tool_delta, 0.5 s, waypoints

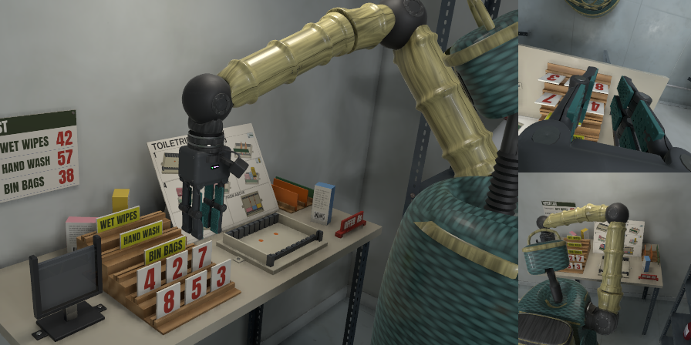R -77 399 845, -1 100 0, -72 -1 -70, 30. Base. Camera 659, 2 33 94, 100 -7 0

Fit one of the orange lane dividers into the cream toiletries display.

R402325533500500497500 B500500500
